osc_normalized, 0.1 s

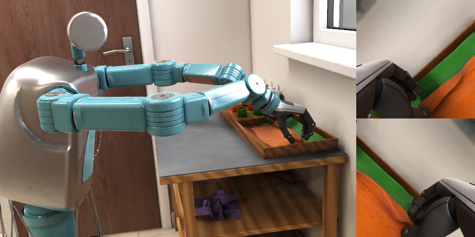R 822 -190 42, 24 2 -97, 97 7 24, 25, tips 15 27 125, 21 67 125, 4 67 125. L 823 20 40, 24 2 -97, -97 -7 -24, 24, tips 15 -27 124, 21 -66 125, 4 -66 125. Base. Camera 428 -1248 442, 4 96 -28, 99 -7 -9

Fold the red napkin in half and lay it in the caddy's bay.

[0.011, 0.002, 0.000, 0.000, 0.000, 0.000, 0.49, 0.000, 0.000, 0.000, 0.000, 0.000, 0.000, 0.000, 0.000, 0.000, 0.000, 0.000, 0.006, 0.000, 0.000, 0.000, 0.48, 0.000, 0.000, 0.000, 0.000, 0.000, 0.000, 0.000, 0.000, 0.000, 0.000, 0.000, 0.000]
